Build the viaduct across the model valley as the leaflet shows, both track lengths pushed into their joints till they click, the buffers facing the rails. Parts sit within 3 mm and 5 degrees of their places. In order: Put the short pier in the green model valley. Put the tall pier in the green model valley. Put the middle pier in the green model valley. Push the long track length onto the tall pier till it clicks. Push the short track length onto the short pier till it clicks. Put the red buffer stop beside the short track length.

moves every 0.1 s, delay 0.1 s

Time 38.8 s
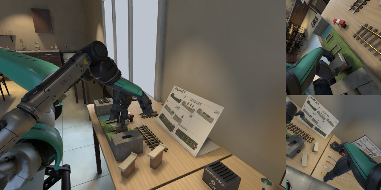C520 R489556367501600500590499543096t515488623i521606624m504606625r487607622l472604602e435549289 L470617449491596475541481411027t515475624i524433625m506433625r490457556l478458551e416546481

L498505500502500498500
L498506500
L499505500501500499500
L500506500
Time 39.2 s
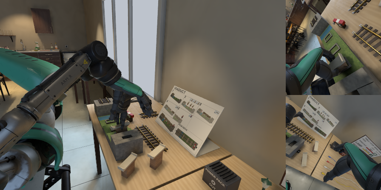C520 R489556367501600500590499543096t515488623i521606624m504606625r487607622l472604602e435549289 L470620449493597477541482411027t515475624i524433625m506433625r490457556l478458551e415546482

L498504500
L496502501
L495500502
L497500501502500502500
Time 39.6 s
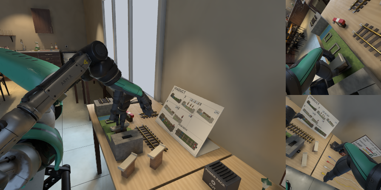C520 R489556367501600500590499543096t515488623i521606624m504606625r487607622l472604602e435549289 L469621449493597478541482410027t515475624i524433625m506433625r490457556l478458551e415547482

L501501498504500506500
L504503497506500509500
L505503497506500510500
L505503497506500509500
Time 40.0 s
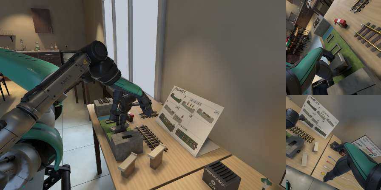C520 R489557367501600500590499543096t515488623i521606624m504606625r487607622l472604602e435549289 L469622449485597483542491410027t515475624i524433625m506433625r490457556l478458551e419548478

L505503497506501507500
L503503498504501505500
L502503498
L501502499
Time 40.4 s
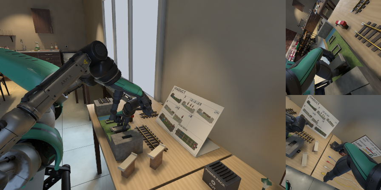C520 R489556367501600500590499543096t515488623i521606624m504606625r487607622l472604602e435549289 L471623448476597490542501409027t515475624i524433625m506433625r490457556l478458551e424551472

L500502500
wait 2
L500501500t501489498i500506499m499505499
Lt500498500i500501500m500501500
Lt500501500i500499500m500499500
Lt500501500i500498500m500499500
L500500500t500502500i500498500m500498500
